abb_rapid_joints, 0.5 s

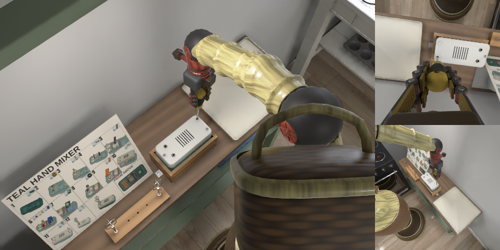R joints -12 2 28 97 0 54 160, 530 109 292, -1 0 -100, -53 85 0, 30. Torso joints 315. Base. Camera -38 339 1439, 39 -13 -91, -33 -94 -1
MoveAbsJ [-12.2,1.6,28.1,96.7,0.1,54.1,159.8], vmax, fine, tool0;
g_MoveTo 30.2;
Set_torso [315.1];
Set_base [0.0,0.0,0.0];

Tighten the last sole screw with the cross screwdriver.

MoveAbsJ [-12.4,0.8,27.8,96.9,-0.6,54.2,113.9], vmax, fine, tool0;
g_MoveTo 21.2;
Set_base [-0.1,-0.1,0.0];
